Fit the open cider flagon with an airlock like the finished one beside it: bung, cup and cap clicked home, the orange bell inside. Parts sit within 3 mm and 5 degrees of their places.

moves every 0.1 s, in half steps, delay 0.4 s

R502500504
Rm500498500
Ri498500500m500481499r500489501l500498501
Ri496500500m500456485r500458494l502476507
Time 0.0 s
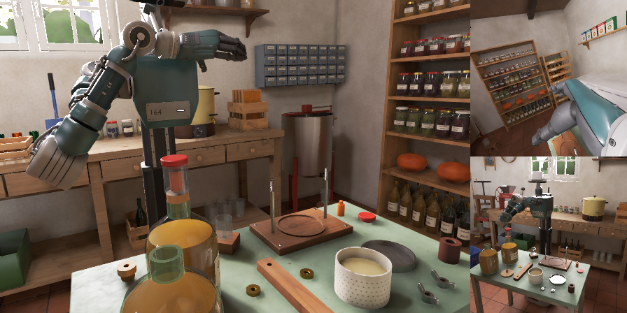C514 R495486460547545576587463468096t515488623i521606624m504606625r487607622l472604602e405540413

Ri495500500m502445462r502437467l506446496
Rm502459456r503449447l507439468
Ri498500500m502482469r502477457l505461455
Rl501489465
Rm500499494r500500496l500501484
Ri500499500m500500495r500501495
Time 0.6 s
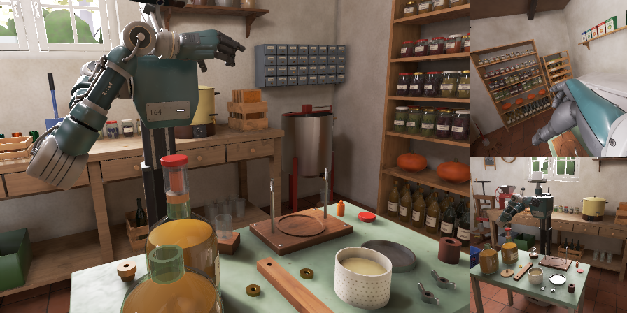C514 R495486460547545576587463468073t515488623i516605624m505548591r489543591l477550598e405540413

R497508497500502503500t500506501i500494501l501501497
R490520487502504507500t500511501i500489501
R479536472504508511500t500512501i500485501
R470550460506512515500t500513500i500488500
R462562451509516518500t500506500i500494500
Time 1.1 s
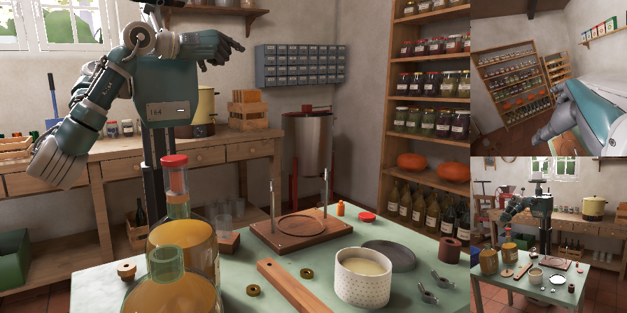C514 R495486460547545576587464468069t515489623i516603624m506543574r490540567l479539561e404540414

R458570448508518519500t500506500i500498500
R454574445506518521500t500505500i500495500r500500499l500500499
R454574445506520521500t500502500i500499500
R453576447506522521500l500499500
R451576450505524519500
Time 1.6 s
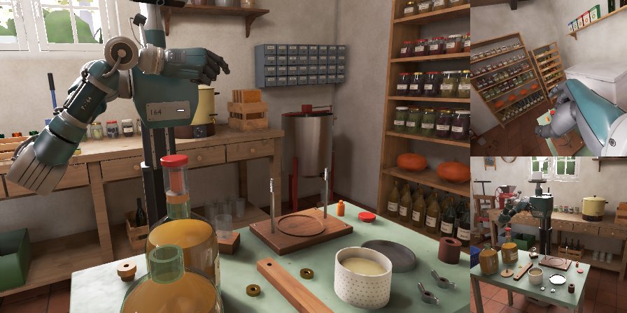C514 R485502446550548572586480454045t515506624i516587625m506543574r490540566l479540560e386546419

R449576451503524518500i499501500r500500501
R448576453502524517500e423496556
R448576453501526518500e428492557
R447578457501528518500
R445578460501528518500
